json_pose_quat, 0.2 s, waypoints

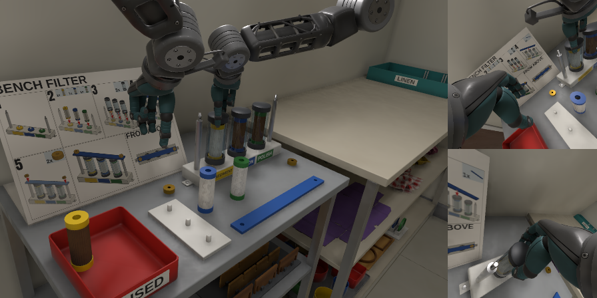R 261 27 171, 1 -1 -100, 65 -76 1, 54, tips 14 10 124, 24 79 126, 6 78 126, -10 42 57. L 176 283 217, 0 0 -100, -98 18 0, 54, tips 15 -13 125, 24 -81 126, 6 -81 126, -10 -40 66. Base. Camera -324 630 487, 61 -66 -44, -70 -71 9
{"right": {"position": [0.261, 0.027, 0.171], "rotation": [0.005, 0.938, 0.346, 0.004], "gripper": 0.054, "thumb": [0.014, 0.010, 0.124], "index": [0.024, 0.079, 0.126], "middle": [0.006, 0.078, 0.126], "ring": [-0.010, 0.042, 0.057]}, "left": {"position": [0.176, 0.283, 0.217], "rotation": [0.001, 0.642, -0.767, 0.002], "gripper": 0.054, "thumb": [0.015, -0.013, 0.125], "index": [0.024, -0.081, 0.126], "middle": [0.006, -0.081, 0.126], "ring": [-0.010, -0.040, 0.066]}, "base": [0.000, 0.000, 0.000]}

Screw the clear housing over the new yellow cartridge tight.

{"right": {"position": [0.262, 0.027, 0.170], "rotation": [0.004, 0.868, 0.496, 0.005], "gripper": 0.064, "thumb": [0.015, 0.005, 0.124], "index": [0.024, 0.086, 0.126], "middle": [0.006, 0.085, 0.126], "ring": [-0.010, 0.041, 0.059]}, "left": {"thumb": [0.015, -0.012, 0.125], "ring": [-0.010, -0.041, 0.066]}}
